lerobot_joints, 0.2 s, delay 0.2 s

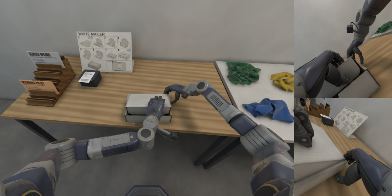R joints 37 57 -75 53 96 -45 -39, 639 -140 832, 2 31 -95, 78 59 21, 53, tips 15 13 124, 21 81 125, 4 81 126, -12 81 122, -28 83 109. L joints 22 40 -99 93 -39 -61 87, 521 -73 892, 63 -19 -75, -72 21 -66, 45, tips 16 -16 125, 21 -77 126, 4 -76 125, -12 -76 122, -28 -78 110. Torso joints 581. Base. Head 0 49. Camera 112 -1 1440, 66 0 -75, 0 -100 0
{"right_j1.pos": 36.6, "right_j2.pos": 57.4, "right_j3.pos": -74.8, "right_j4.pos": 53.1, "right_j5.pos": 96.2, "right_j6.pos": -44.9, "right_j7.pos": -39.3, "right_grip.pos": 56, "right_thumb_x.pos": 15.3, "right_thumb_y.pos": 12.6, "right_thumb_z.pos": 124.1, "right_index_x.pos": 21.4, "right_index_y.pos": 81.2, "right_index_z.pos": 125.3, "right_middle_x.pos": 3.9, "right_middle_y.pos": 80.7, "right_middle_z.pos": 125.5, "right_ring_x.pos": -12.2, "right_ring_y.pos": 81.1, "right_ring_z.pos": 121.5, "right_little_x.pos": -28.0, "right_little_y.pos": 83.0, "right_little_z.pos": 108.7, "left_j1.pos": 21.6, "left_j2.pos": 40.1, "left_j3.pos": -98.5, "left_j4.pos": 93.1, "left_j5.pos": -38.9, "left_j6.pos": -60.6, "left_j7.pos": 87.2, "left_grip.pos": 47, "left_thumb_x.pos": 15.6, "left_thumb_y.pos": -16.1, "left_thumb_z.pos": 124.7, "left_index_x.pos": 20.8, "left_index_y.pos": -76.9, "left_index_z.pos": 125.5, "left_middle_x.pos": 4.2, "left_middle_y.pos": -76.2, "left_middle_z.pos": 125.1, "left_ring_x.pos": -12.3, "left_ring_y.pos": -76.3, "left_ring_z.pos": 121.6, "left_little_x.pos": -27.8, "left_little_y.pos": -78.0, "left_little_z.pos": 109.5, "t1.pos": 581.1, "forward.pos": 0.0, "left.pos": 0.0, "turn_left.pos": 0.0, "pan.pos": 0.1, "tilt.pos": 48.8}

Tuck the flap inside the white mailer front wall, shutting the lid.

{"right_j1.pos": 36.6, "right_j2.pos": 57.5, "right_j3.pos": -74.8, "right_j4.pos": 53.3, "right_j5.pos": 96.3, "right_j6.pos": -45.3, "right_j7.pos": -39.5, "right_grip.pos": 52, "right_thumb_x.pos": 15.3, "right_thumb_y.pos": 12.7, "right_thumb_z.pos": 124.1, "right_index_x.pos": 22.2, "right_index_y.pos": 74.2, "right_index_z.pos": 125.0, "right_middle_x.pos": 4.0, "right_middle_y.pos": 80.8, "right_middle_z.pos": 125.5, "right_ring_x.pos": -12.2, "right_ring_y.pos": 81.3, "right_ring_z.pos": 121.5, "right_little_x.pos": -27.9, "right_little_y.pos": 83.1, "right_little_z.pos": 108.7, "left_j1.pos": 20.2, "left_j2.pos": 42.4, "left_j3.pos": -96.4, "left_j4.pos": 95.6, "left_j5.pos": -27.9, "left_j6.pos": -63.3, "left_j7.pos": 80.5, "left_grip.pos": 72, "left_thumb_x.pos": 13.5, "left_thumb_y.pos": -4.1, "left_thumb_z.pos": 124.0, "left_index_x.pos": 21.0, "left_index_y.pos": -89.5, "left_index_z.pos": 124.6, "left_middle_x.pos": 4.0, "left_middle_y.pos": -88.1, "left_middle_z.pos": 125.2, "left_ring_x.pos": -12.3, "left_ring_y.pos": -87.3, "left_ring_z.pos": 121.6, "left_little_x.pos": -26.8, "left_little_y.pos": -86.0, "left_little_z.pos": 109.5, "t1.pos": 580.0, "forward.pos": 0.0, "left.pos": 0.2, "turn_left.pos": 0.0, "pan.pos": 0.1, "tilt.pos": 48.8}
